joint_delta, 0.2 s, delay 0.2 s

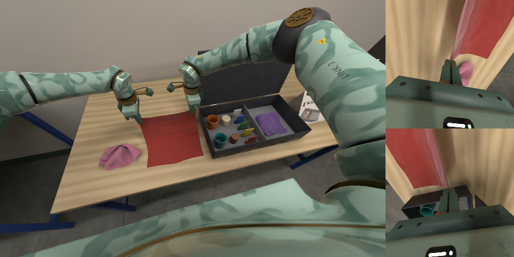R joints 105 14 -129 76 -88 69 -56, 534 -116 147, 0 -1 -100, 100 -2 0, 2. L joints 97 21 -114 75 -104 80 -62, 539 132 141, -1 0 -100, -100 3 1, 2. Torso joints 379. Base. Head -14 55. Camera 122 -17 605, 56 -14 -82, -24 -97 0

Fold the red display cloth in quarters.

R486490501470502500484498 L489488501468503496484498 B500500500
